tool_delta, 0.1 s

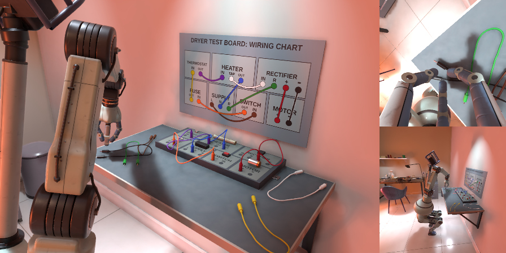R -319 444 987, -18 98 5, 94 19 -30, 22, tips 0 -19 147, 16 9 146, -17 10 147. Base. Camera 505, 0 36 93, 100 -1 0

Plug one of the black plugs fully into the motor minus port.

R500500502500500500499t500500500i500500500m500500500
